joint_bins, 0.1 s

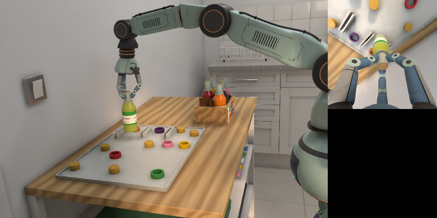R joints 7 54 39 1 75 -24, 699 -81 191, 12 -1 -99, 95 29 11, 19, tips 0 -17 146, 15 9 146, -15 9 146. Torso joints 304. Base. Camera 127 1021 478, 34 -90 -28, -94 -34 -8

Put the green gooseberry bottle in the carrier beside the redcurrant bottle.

133 117 146 130 122 120 44 128 128 128 128 128 128 128 128 128 128 128 128 128
